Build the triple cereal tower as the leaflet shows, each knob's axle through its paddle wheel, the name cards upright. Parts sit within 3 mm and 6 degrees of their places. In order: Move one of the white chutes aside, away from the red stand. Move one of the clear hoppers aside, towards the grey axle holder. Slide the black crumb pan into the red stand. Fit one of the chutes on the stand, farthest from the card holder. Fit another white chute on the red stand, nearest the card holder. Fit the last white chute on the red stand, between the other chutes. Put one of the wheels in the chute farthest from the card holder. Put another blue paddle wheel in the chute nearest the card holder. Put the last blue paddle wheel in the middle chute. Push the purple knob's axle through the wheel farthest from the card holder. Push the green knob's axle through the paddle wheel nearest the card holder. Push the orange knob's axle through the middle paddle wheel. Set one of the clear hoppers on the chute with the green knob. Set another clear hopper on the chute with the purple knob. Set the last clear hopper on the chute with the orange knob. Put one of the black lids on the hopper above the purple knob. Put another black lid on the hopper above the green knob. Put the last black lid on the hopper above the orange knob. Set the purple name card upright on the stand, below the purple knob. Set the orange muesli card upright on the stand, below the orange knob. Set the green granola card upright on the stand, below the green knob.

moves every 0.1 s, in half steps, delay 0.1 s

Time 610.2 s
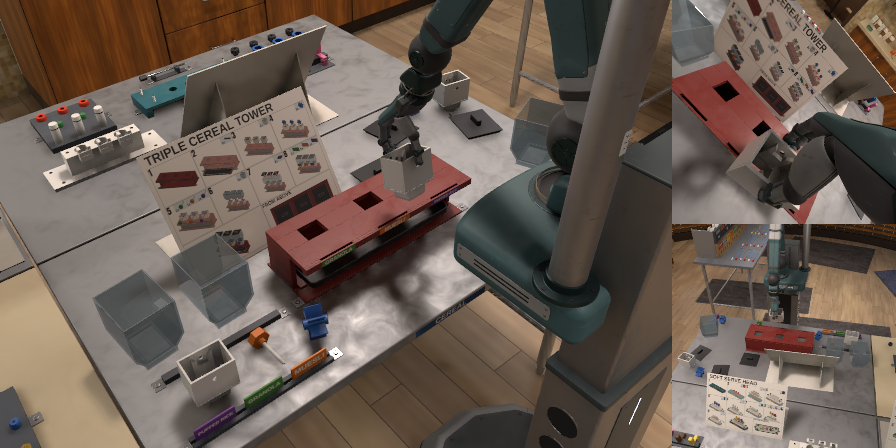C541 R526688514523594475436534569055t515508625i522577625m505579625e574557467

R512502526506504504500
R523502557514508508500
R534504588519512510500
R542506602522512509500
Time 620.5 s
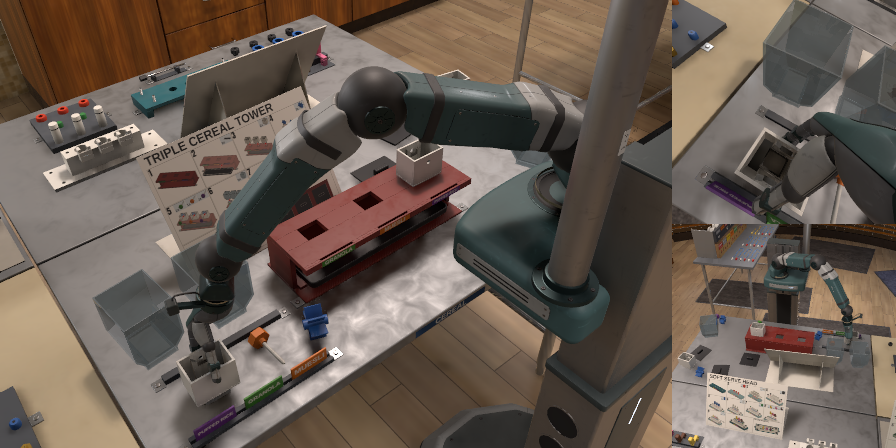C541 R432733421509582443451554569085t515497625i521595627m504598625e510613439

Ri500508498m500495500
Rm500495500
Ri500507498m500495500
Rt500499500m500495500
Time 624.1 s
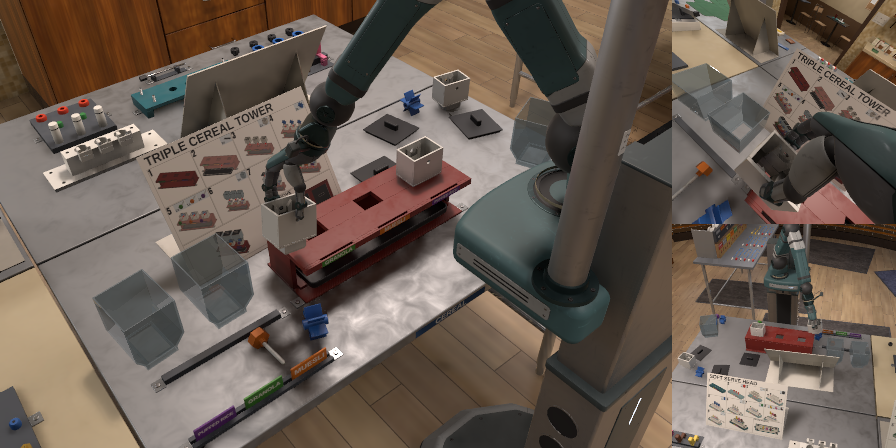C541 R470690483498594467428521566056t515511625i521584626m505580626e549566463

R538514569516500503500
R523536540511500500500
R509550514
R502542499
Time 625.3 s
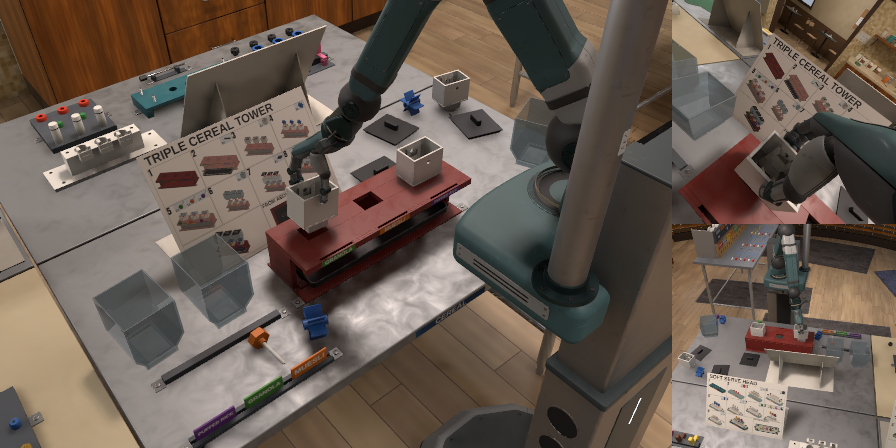C541 R479697501496597478427513568056t516511625i521583626m504580625e548568471

R498524490
R498528490
R498526488
R495522487
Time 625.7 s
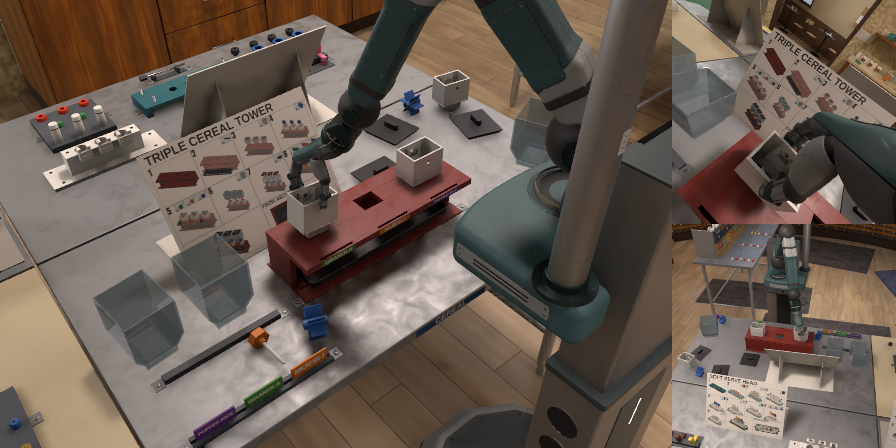C541 R478701501496597478428513568056t516511625i521583626m504580625e546570472

R493518486
R494516483t499518497m500488497
R493514481501502502500
hold
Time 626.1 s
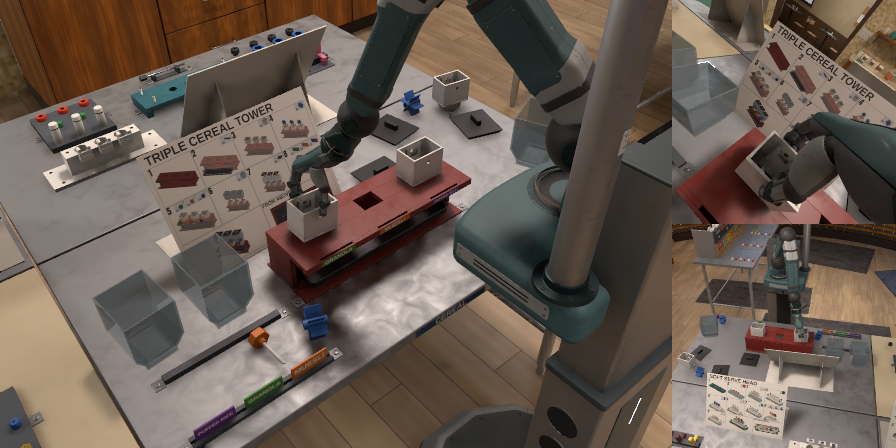C541 R478706500496597477428513568056t516511625i521583626m504579625e542573474

R495504487
hold
R498502488
Rt499514499i500495500m500492499
Rt500505500i500498500m500497500
Rt500499500i500501500m500501500
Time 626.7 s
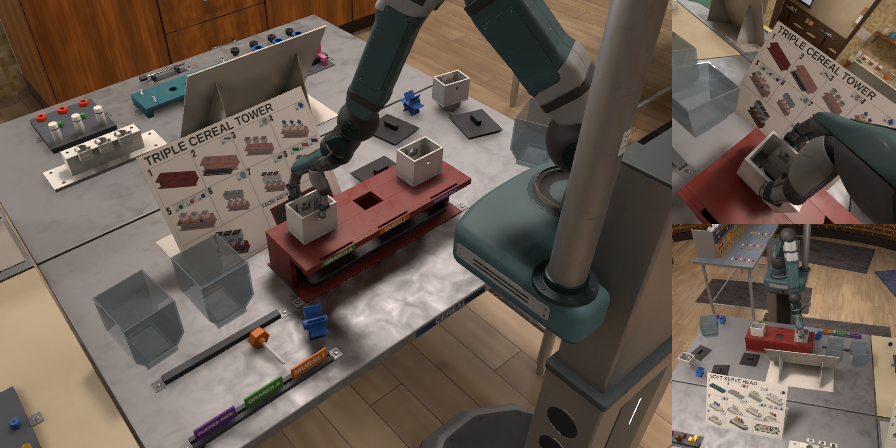C541 R477706499495597477428512568056t516510624i521583626m504579625e542573474

Rt500497500i500503500m500503500
Rt500496500i500505500m500505500
Rt499491500i500511500m500513500
Rt499493500i500506500
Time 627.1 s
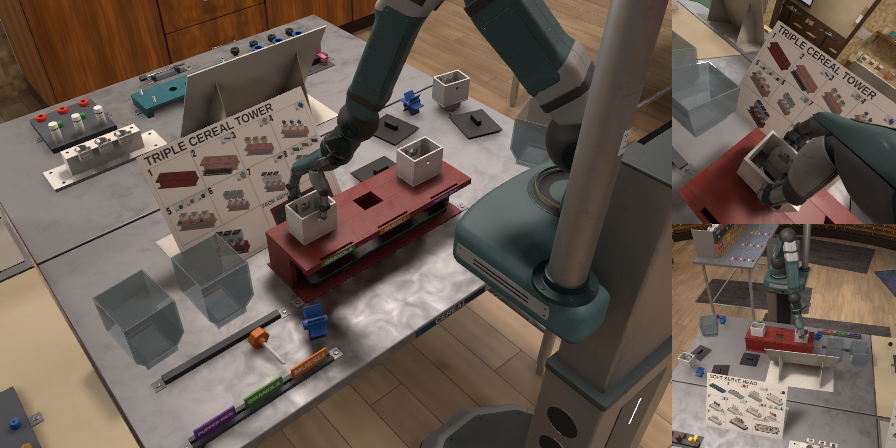C541 R477707499495597477428513568064t516507624i521588626m504583625e542573474

Rt499496500m500507500
R496498489m500501500
R496484489
R498466488
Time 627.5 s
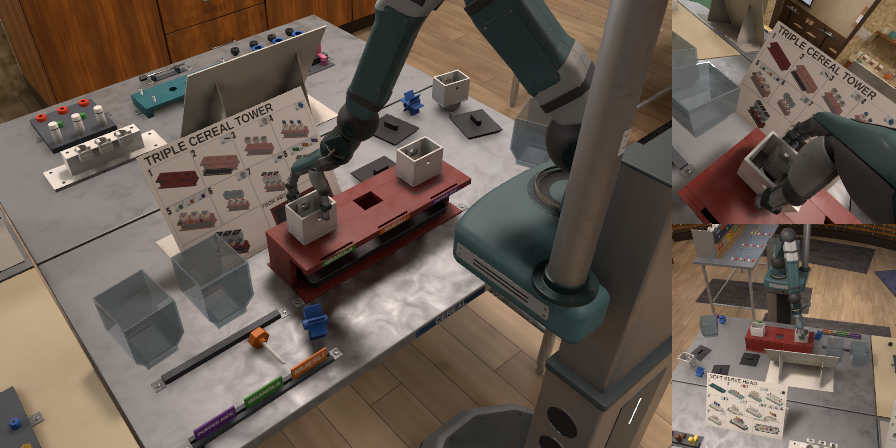C541 R477706499495597477428513568077t515501624i521592626m504593625e542573474

R498454488502500499500
R498452488
R498452488
R498454488
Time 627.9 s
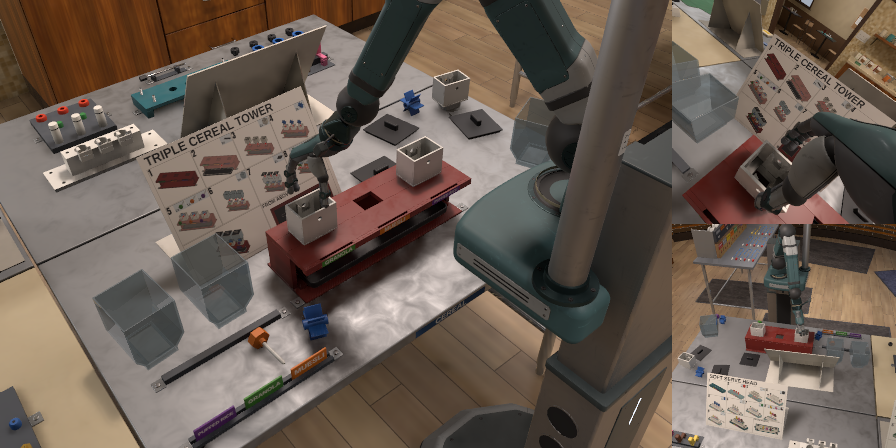C541 R477697499495597477428512568077t515501624i521592626m504592625e547569471

R498470488
R498488488
hold
hold
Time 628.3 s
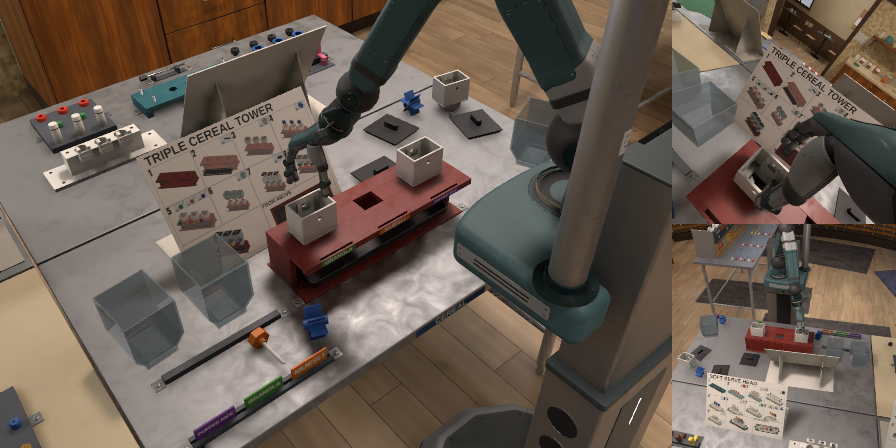C541 R477692499495597477428512568077t515501624i521592626m504592625e552565469

hold
hold
R521502511503502497500t500489499i500512499m500512500
R545504537505504492500
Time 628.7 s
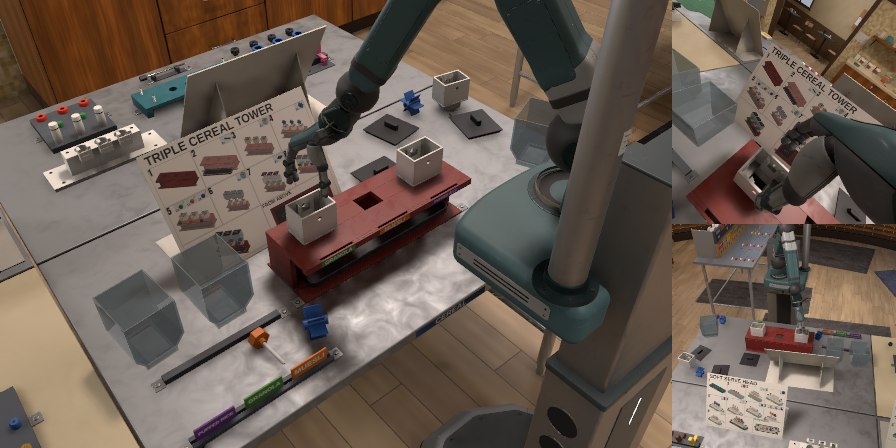C541 R478692499495597477428513568077t515500624i521593626m504593625e552565469

R571504559507506489500
R583506570506508487500
R590508576505508485500t500499500
R593508579505508485500
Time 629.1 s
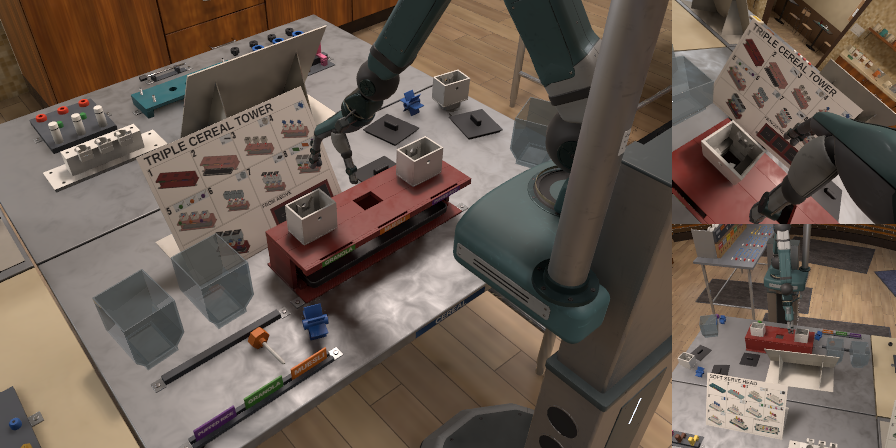C541 R492693513502598480432515571096t515490623i521604625m504604625e557564472

R597506584505508485500
R597506584503508486500
R598506586503508486500
R600508587501508487500
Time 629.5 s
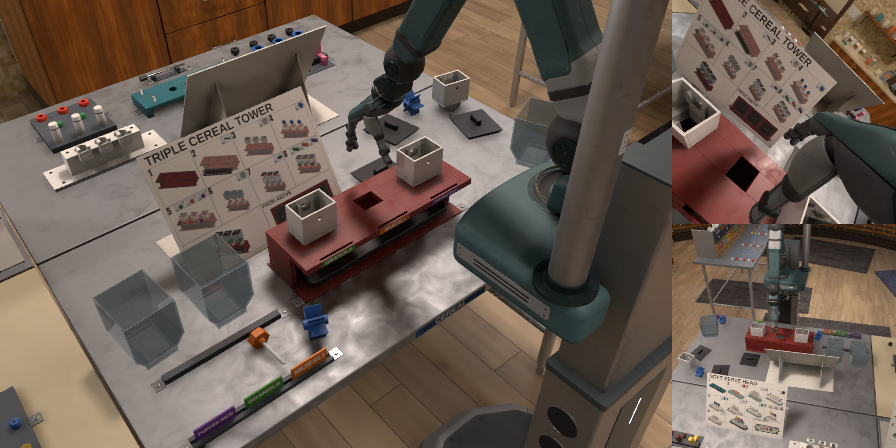C541 R511694529510598482438520576096t515489623i521604625m504604625e563564478

R603508588501508487500
R604508585500508487500
R606510585500508487500
R606514585498506488500
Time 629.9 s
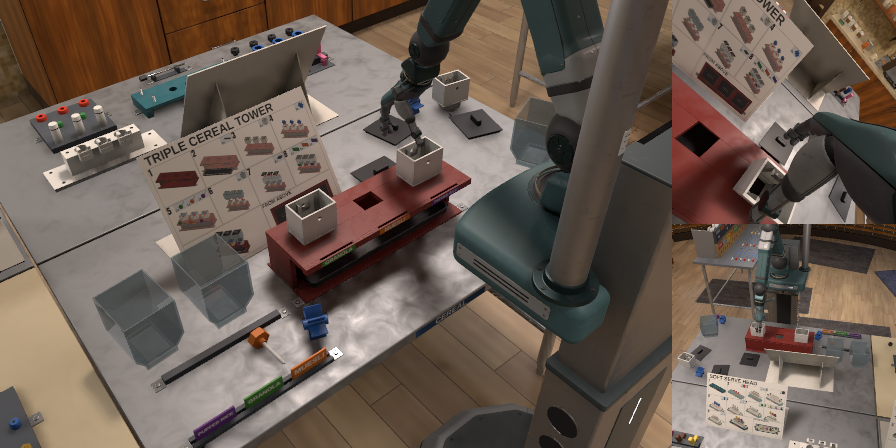C541 R530695546518597482444525579096t515489623i521604625m504604625e568565486

R610520583498506488500
R609526581498504490500
R607532578499504492500
R603536571497502492500
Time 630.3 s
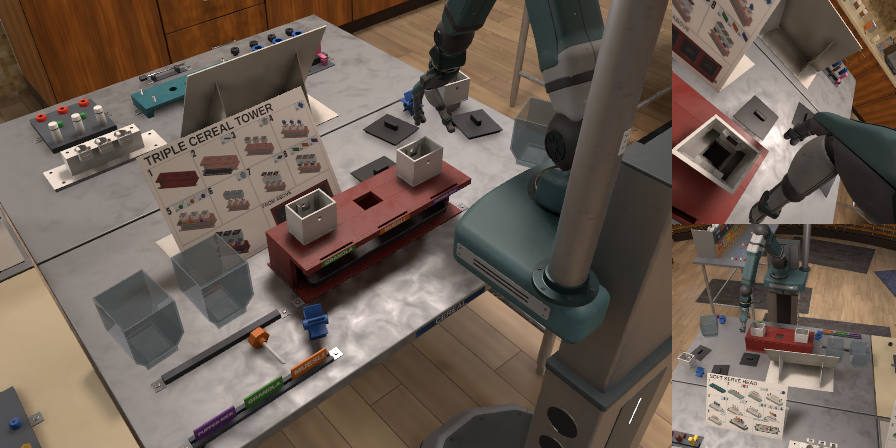C541 R550699562525595479450531581096t515489623i521604625m504604625e574569496

R590532560498500494500
R570526547499500496500
R543514525
R524506508
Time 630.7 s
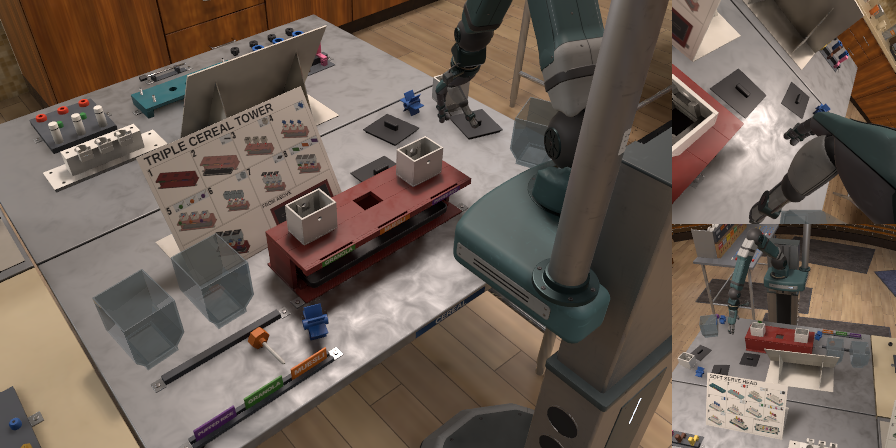C541 R564705573529593477453535581096t515489623i521604625m504604625e579576506

hold
hold
hold
hold
B503500500
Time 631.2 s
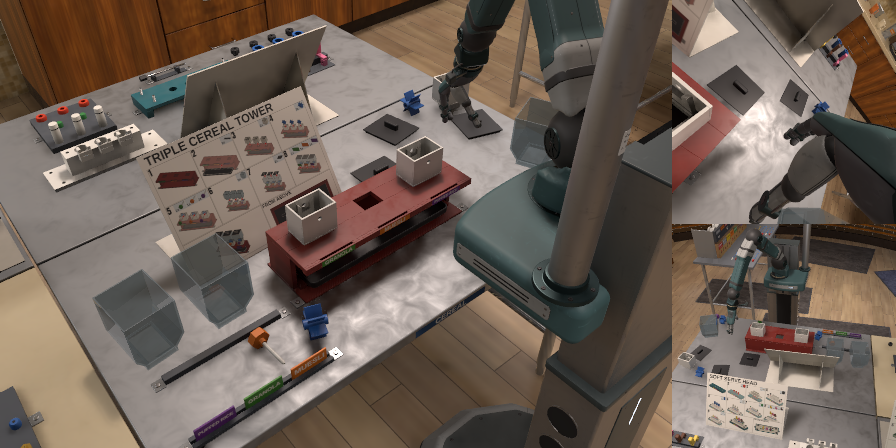C541 R565706574529593477453535581096t515489623i521604625m504604625e580577507

B512500500
B526500501
B540500502
B552500503
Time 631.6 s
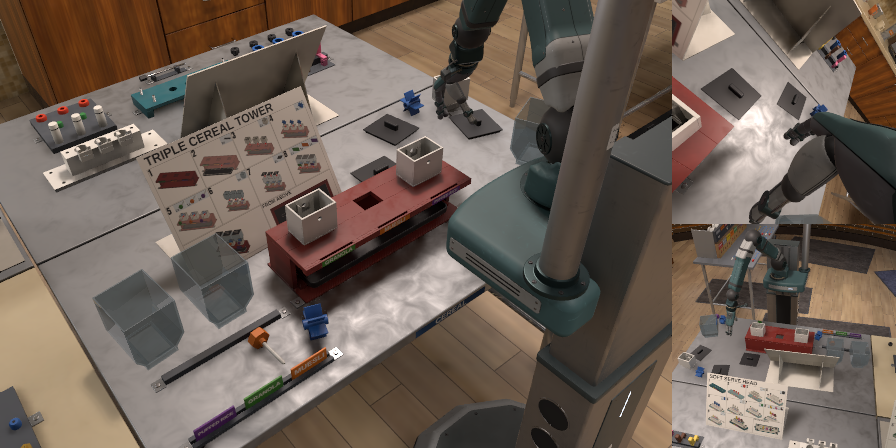C541 R561705579529593478452534581096t515489623i521604625m504604625e577576511

B560500503
B564500503
B566500503
B564500502
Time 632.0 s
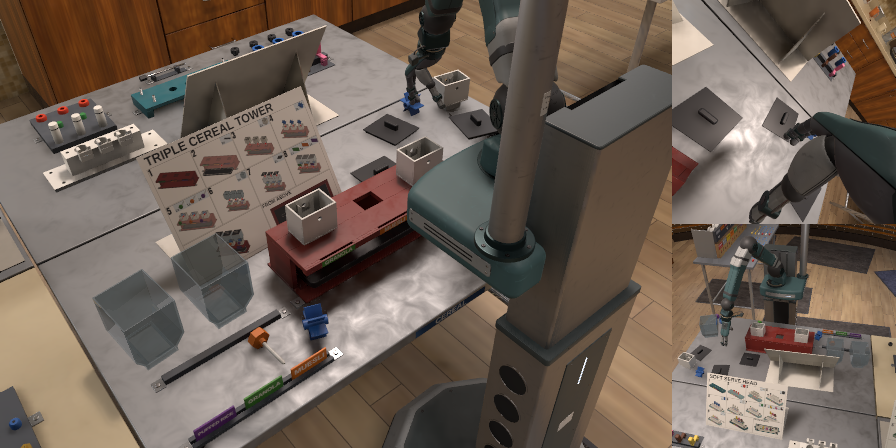C541 R545706598529593478452535581096t515489623i521604625m504604625e562577529

B559500502
B549500502
B538500502
B525500501
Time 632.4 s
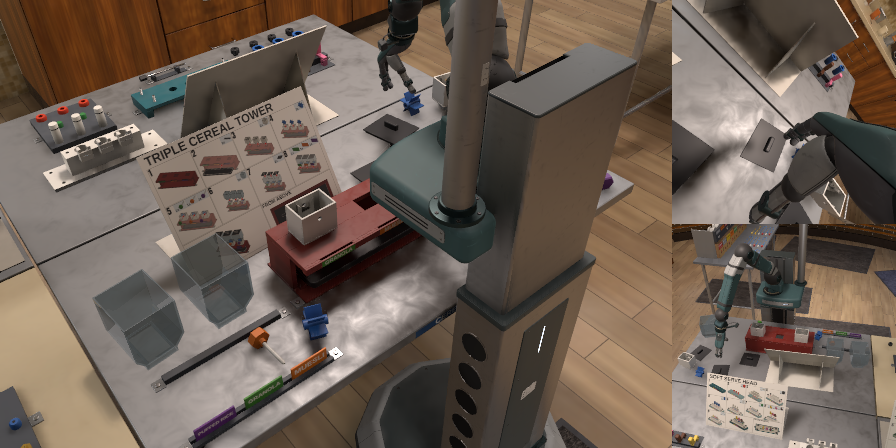C541 R530706616530593478451535580096t515489623i521604625m504604625e547577548

B512500500
hold
hold
hold
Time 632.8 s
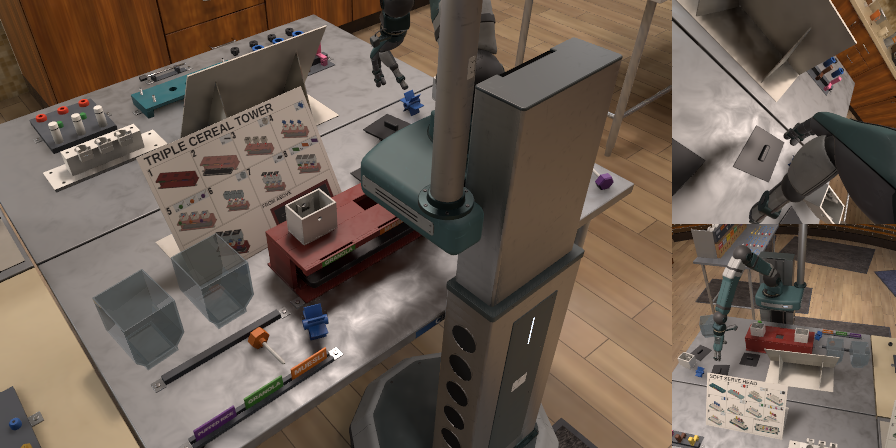C541 R527705620529593478451535580096t515489623i521604625m504604625e543577553

hold
R530498519500502500500
R556494541497504499500
R578494561497506497500
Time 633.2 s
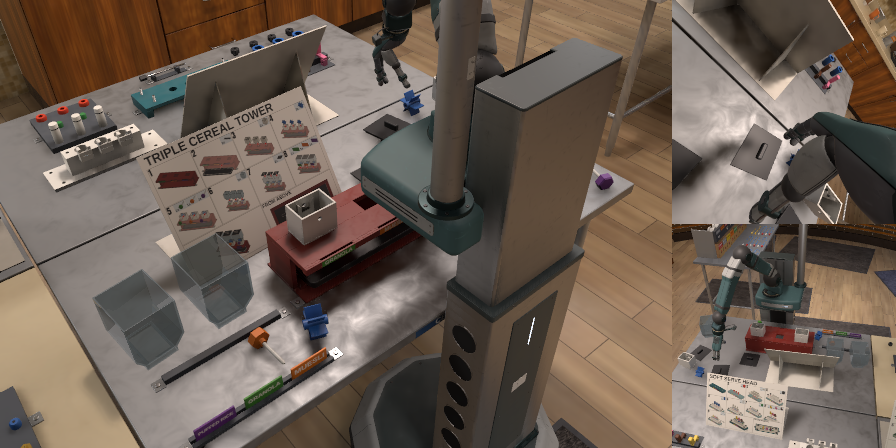C541 R530705622530593477452535581096t515489623i521604625m504604625e544577553

R587494575497504497500
R593494579497504497500
R597494577497504497500
R599494577
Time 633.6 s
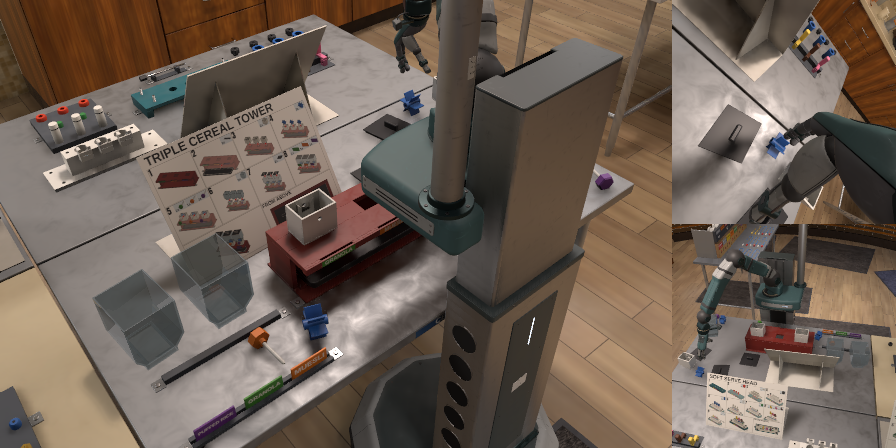C541 R546704637532591473457539581096t515489623i521604625m504604625e550583560

R595494578497502499500
R592496577497500499500
R588500572497500499500
R577506559
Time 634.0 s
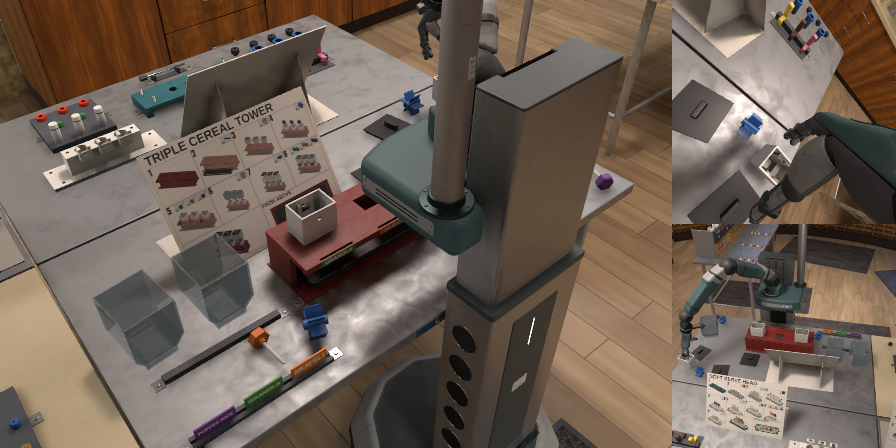C541 R563702654534589470459543581096t515489623i521604625m504604625e558594568

R559516540500498500500
R537534520
R520546508
R513534500
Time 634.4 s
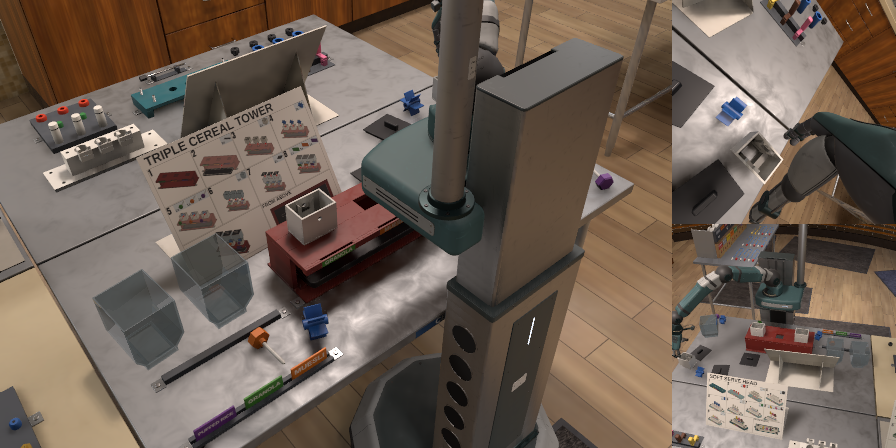C541 R572707662535588469459544580096t515489623i521604625m504604625e563606574

R509514497
hold
hold
hold
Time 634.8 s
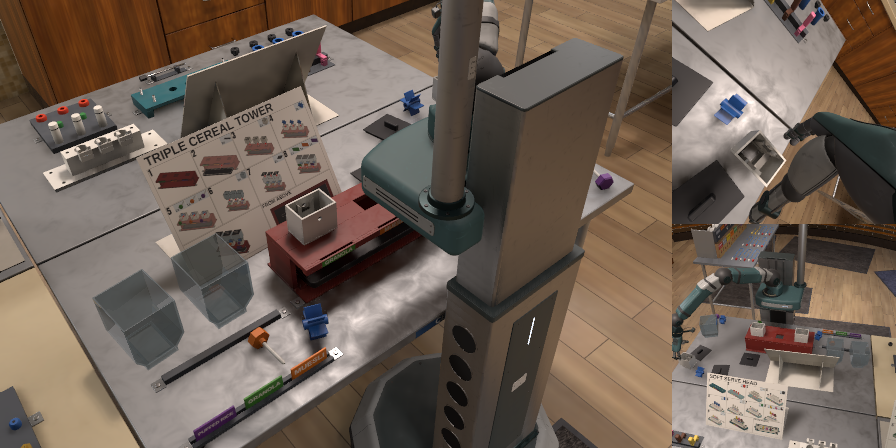C541 R573710662535589470459544580096t515489623i521604625m504604625e563609575

R509528495
R509556495
R509574495
R507572495
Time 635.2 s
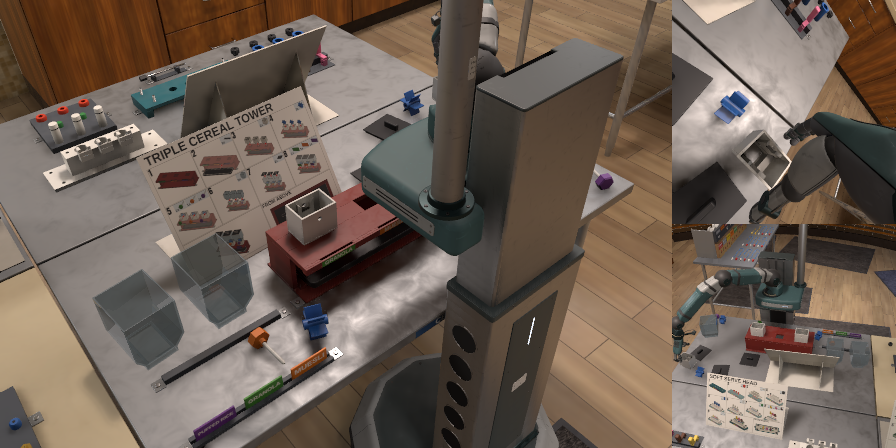C541 R573717662535589470459544580096t515489623i521604625m504604625e563612577

R506560493
R506544493
R507534495
R507528495501500502500
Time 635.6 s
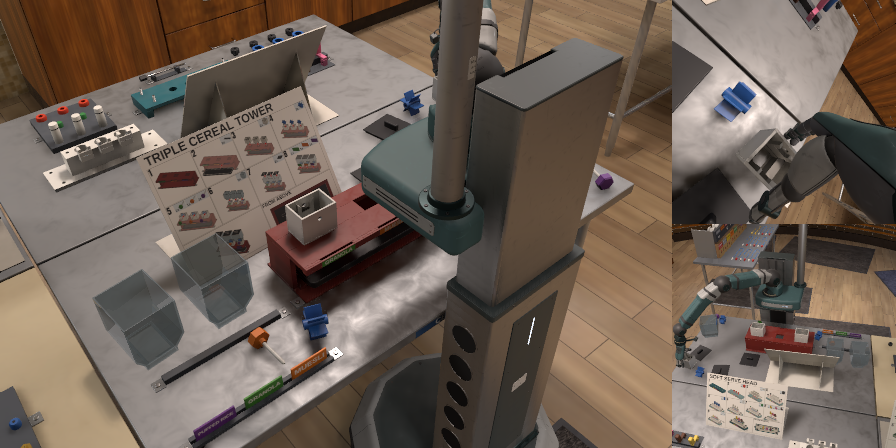C541 R573728662535589470459544580096t515489623i521604625m504604625e564620579

R507518495
hold
hold
hold
hold
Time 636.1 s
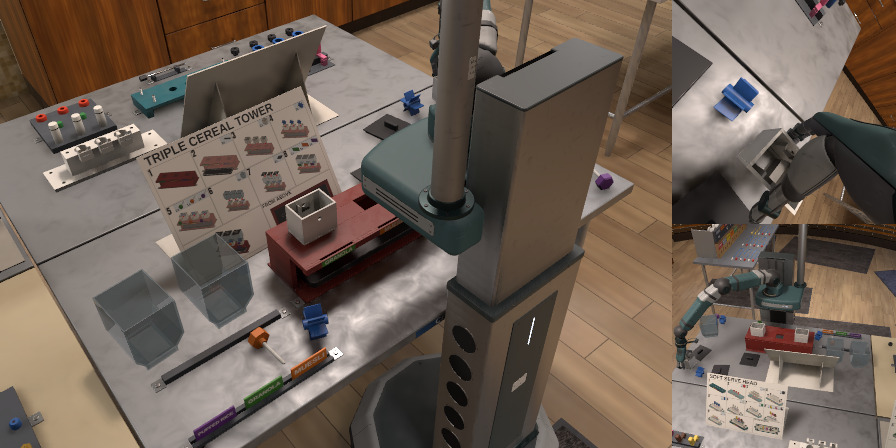C541 R573731662535589469459544580096t515489623i521604625m504604625e564624580

R509500495t500508501i500495501m500495500
hold
Ri500495500m500494500
Rt500504500i500496500m500495500
Rt500504500i500496500m500495500
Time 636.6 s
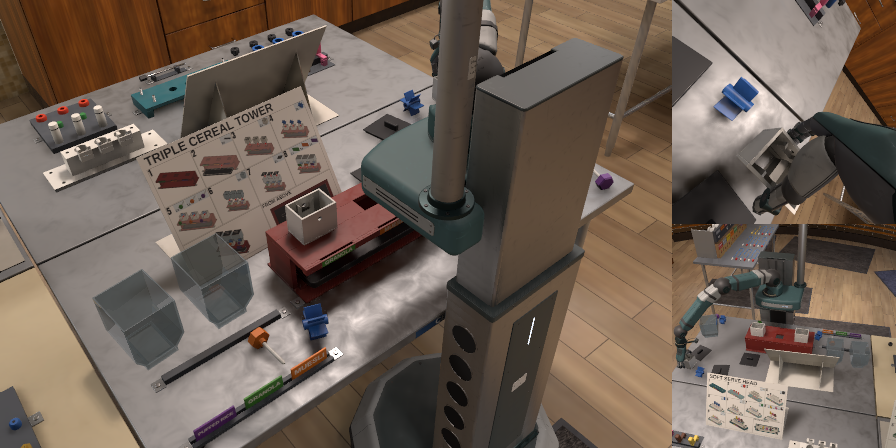C541 R573731662535589470459544580086t515497625i521598626m504598625e564623579

Rt500504500i500496500m500495500
Rt500504500i500496500m500495500
Rt500504500i500496500m500495500
Rt500504500i500496500m500495500
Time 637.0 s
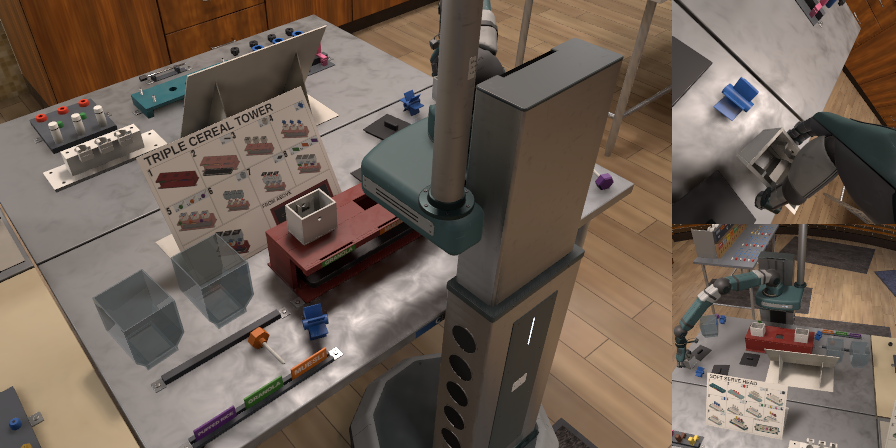C541 R573731662535589470459544580075t515502625i521593626m504592625e564623579

Rt500504500i500496500m500495500
Rt500499500i500496500m500495500
Ri500496500m500495500
Rt500503500i500499500m500499500
Rt500513500i500497500m500499500
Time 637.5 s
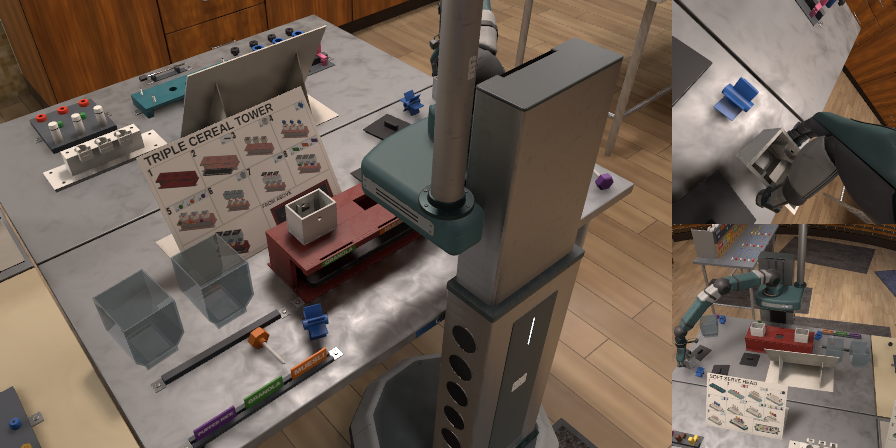C541 R573731662535589470459544580069t515503624i521588626m504586625e564623579

Rt501521499i500492500m500497499
Rt501520499i500490500m500494499
R507498495t501518499i500486500m500491499
R507478495i500485499m500489499
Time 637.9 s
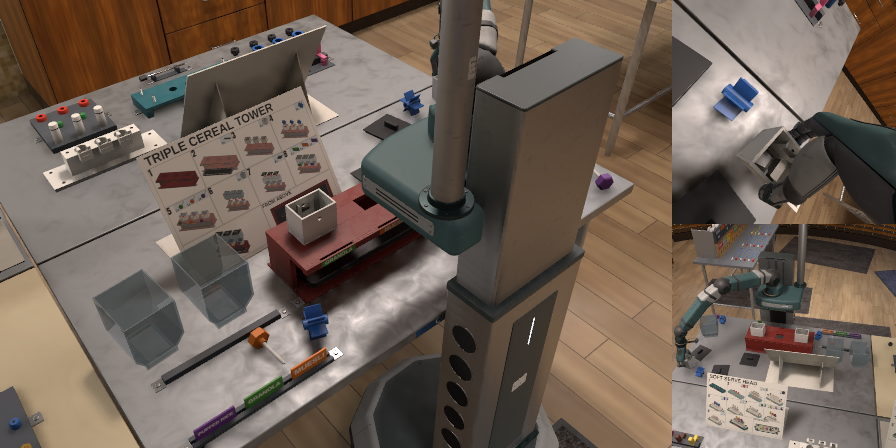C541 R573731662535589470459544580063t515510624i521588626m504587625e564623579

R509456495t500514499i500485499m500489499
R509440495
R506438493t500516498m500491499
R503438490i500487499
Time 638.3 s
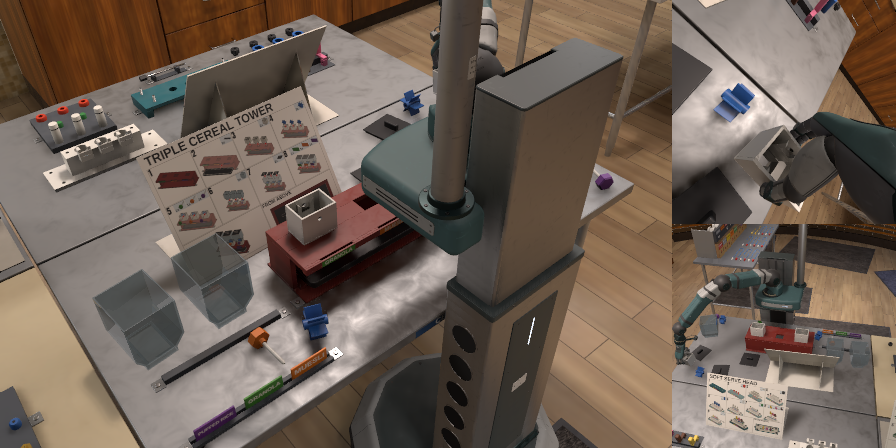C541 R573724662535589470459543580057t516512625i521585626m504584625e564618578

R496438482
R476442458501498504500
R456448433501496504500
R444458416501494504500
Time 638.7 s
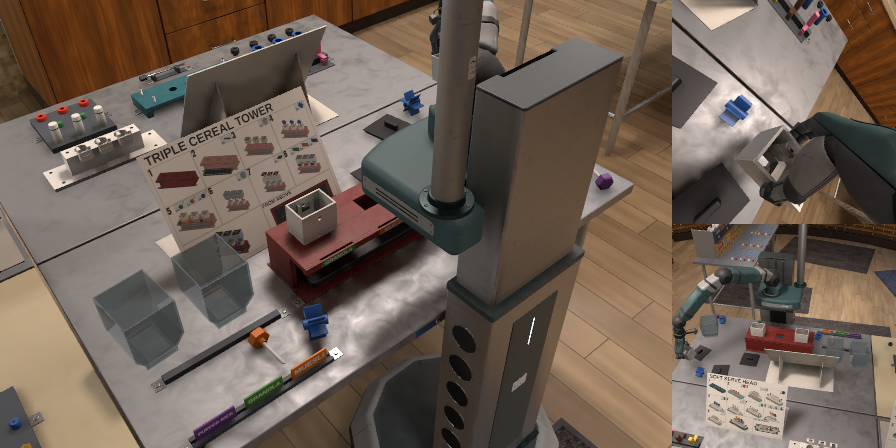C541 R570712659535589470459543580058t515512624i521585626m504584625e562605574

R439468410501492504500
R436474408501490504500
R435474409500490504500
R435474409500490504500
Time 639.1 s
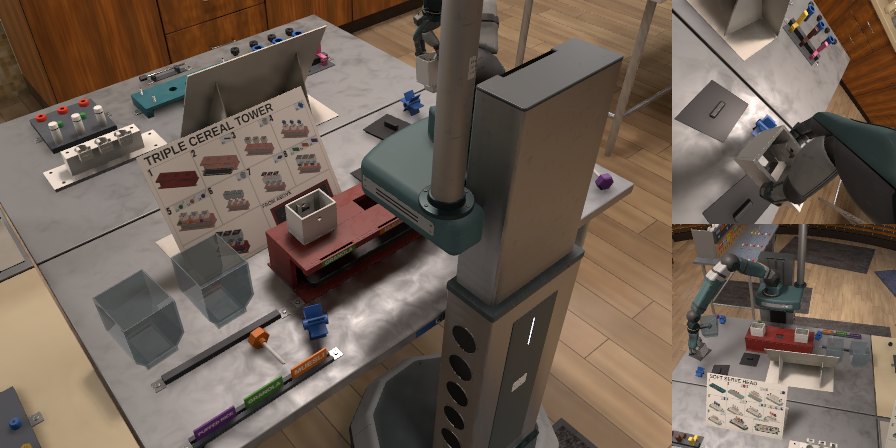C541 R556705641536590474454541579058t515512624i521585626m504584625e555587564

R435474409500490504500
R435472409500488504500
R435472409500486504500
R433474410499484503500
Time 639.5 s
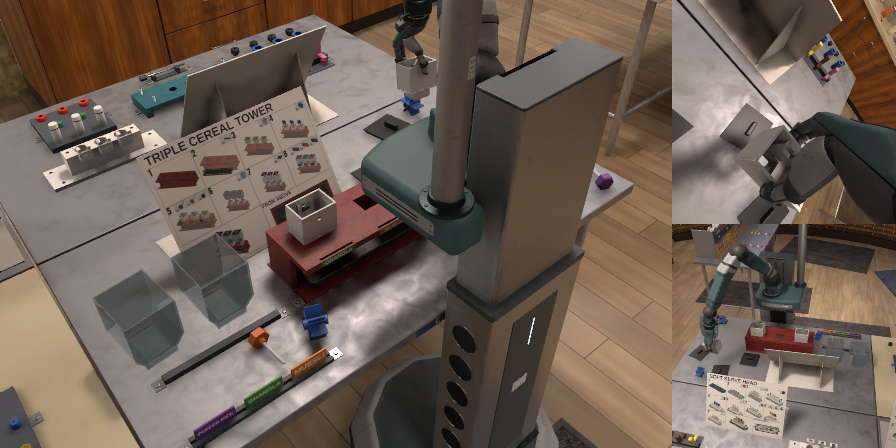C541 R542699623536590477448540576058t515512624i521585626m504584625e549575552

R433476410500484504500
R431476410500484504500
R430476409500482504500
R428476409500480504500
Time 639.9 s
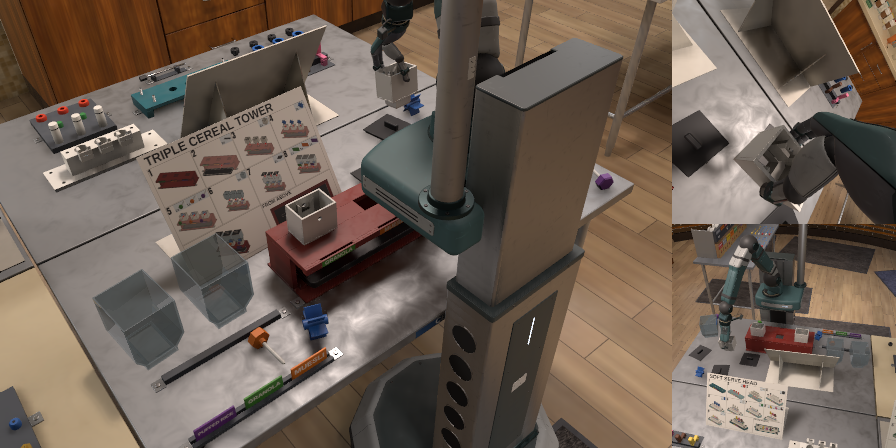C541 R527694605537591482439539570058t515512624i521585626m504584625e544566539

R428476409499478503500
R428476409499476503500
R426474408501474504500
R423474407501474504500
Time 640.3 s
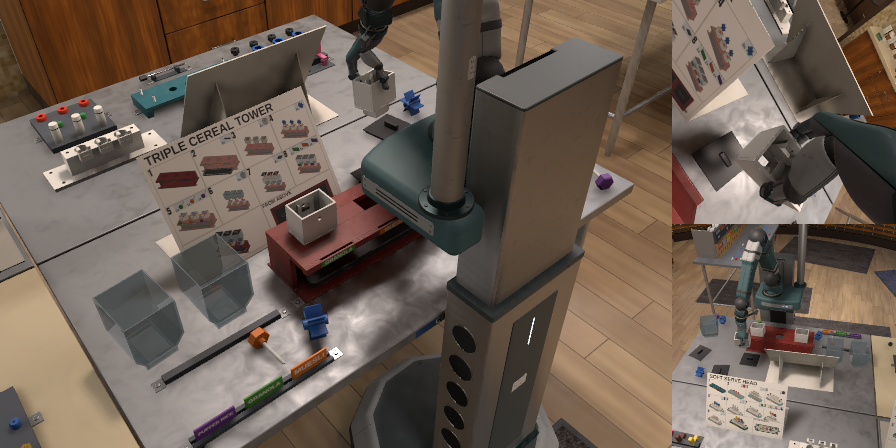C541 R512689587538592489429537559058t515512624i521585626m504584625e541560526

R422474405499472503500
R420476404499470503500
R420476404500470504500
R419476402500470504500
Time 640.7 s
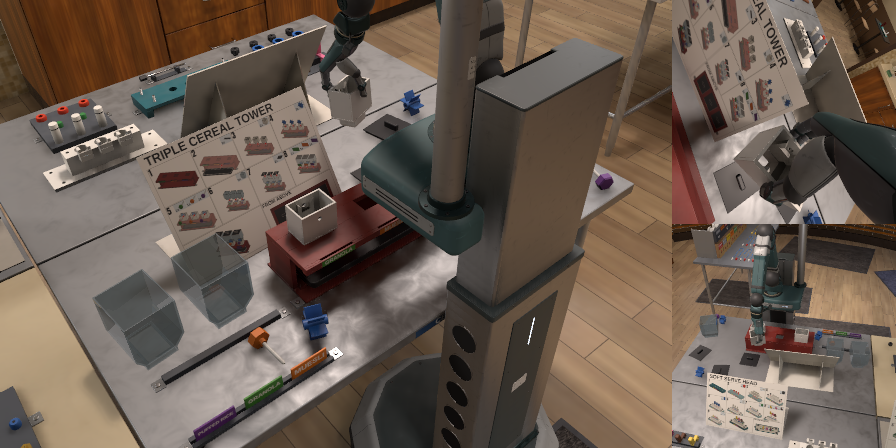C541 R498684570538592497418535544058t515512624i521585626m504584625e541557514

R418476398499470503500
R415476397499468503500
R414476395499468503500
R416476394500470504500
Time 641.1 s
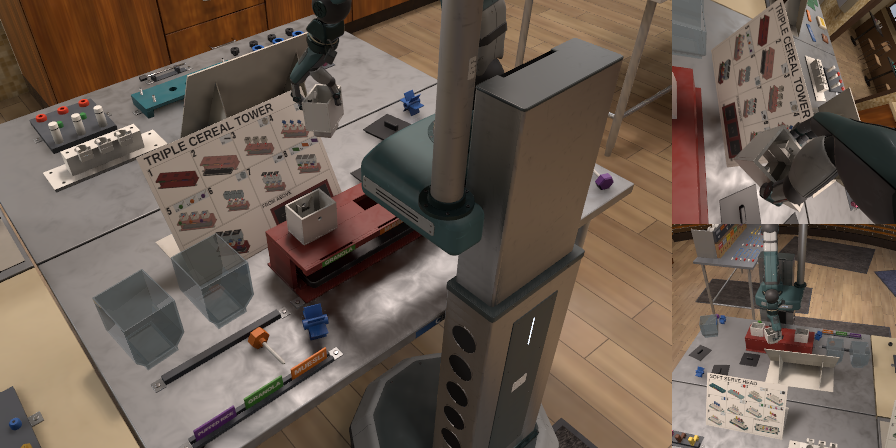C541 R483679552536593505409534525058t515512624i521585626m504584625e542555506

R416476393500472504500
R417476390499472503500
R417476390499474503500
R419476389500474504500
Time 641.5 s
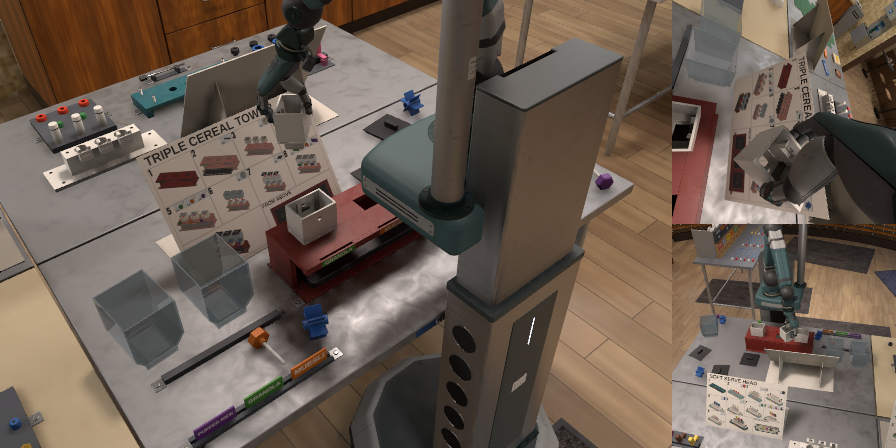C541 R467674535532594512405532505058t515512624i521585626m504584625e541555502

R421476390500476504500
R431478400499480503500
R445484414501486502500
R465492438501492502500
